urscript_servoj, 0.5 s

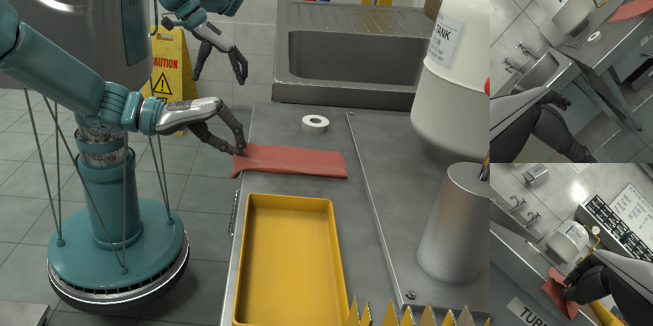R joints 41 93 -90 126 -66 -57 139, 424 -396 880, 70 1 -71, 71 1 70, 0, tips 16 38 125, 21 55 126, 4 49 126. L joints 68 5 -92 123 24 -115 103, 345 -35 863, 0 0 -100, -100 0 0, 96, tips 15 12 123, 21 -106 124, 4 -106 125. Torso joints 272. Camera 474 -1013 1241, -5 84 -54, 100 8 4
servoj([0.7118, 1.6152, -1.5770, 2.1995, -1.1498, -1.0011, 2.4338]) # right
rq_move(255) # right
set_thumb([0.016, 0.038, 0.125]) # right
set_index([0.021, 0.055, 0.126]) # right
set_middle([0.004, 0.049, 0.126]) # right
servoj([1.1790, 0.0923, -1.6043, 2.1480, 0.4149, -2.0082, 1.7919]) # left
rq_move(0) # left
set_thumb([0.015, 0.012, 0.123]) # left
set_index([0.021, -0.106, 0.124]) # left
set_middle([0.004, -0.106, 0.125]) # left
set_torso([0.272])

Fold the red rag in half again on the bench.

servoj([0.7957, 1.7047, -1.4162, 2.2888, -0.6577, -0.7043, 2.1208]) # right
set_thumb([0.016, 0.051, 0.122]) # right
set_index([0.020, 0.044, 0.123]) # right
set_middle([0.004, 0.043, 0.124]) # right
